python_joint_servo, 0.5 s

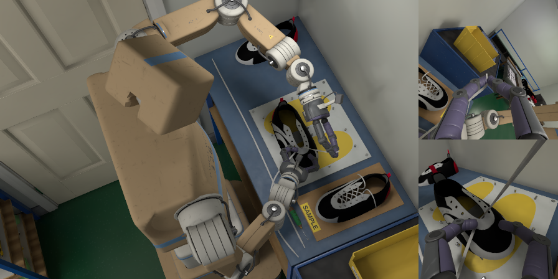R joints 0 3 -30 80 -14 -15 98, 412 1 53, 64 62 -46, 65 -75 -12, 34, tips 0 -26 130, 0 25 131. L joints 89 12 -110 84 2 18 -131, 414 -143 359, -3 -95 -30, -59 -23 77, 0, tips 0 4 146, 0 -6 148. Torso joints 621. Base. Camera 51 -580 1660, 5 43 -90, 92 -37 -12
right.servo_j([0.000, 0.061, -0.523, 1.404, -0.251, -0.265, 1.702])
right.gripper.move(0.034)
right.move_thumb(0.000, -0.026, 0.130)
right.move_index(0.000, 0.025, 0.131)
left.servo_j([1.559, 0.205, -1.914, 1.463, 0.027, 0.323, -2.285])
left.gripper.move(0.000)
left.move_thumb(0.000, 0.004, 0.146)
left.move_index(0.000, -0.006, 0.148)
torso.move(0.621)
base.move(0.000, 0.000, 0.000)

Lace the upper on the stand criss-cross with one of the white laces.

right.servo_j([0.001, 0.060, -0.524, 1.398, -0.248, -0.263, 1.698])
right.move_thumb(0.000, -0.025, 0.131)
left.servo_j([1.563, 0.202, -1.910, 1.465, 0.023, 0.319, -2.281])
left.gripper.move(0.001)
left.move_thumb(0.000, -0.011, 0.139)
left.move_index(0.000, 0.017, 0.135)
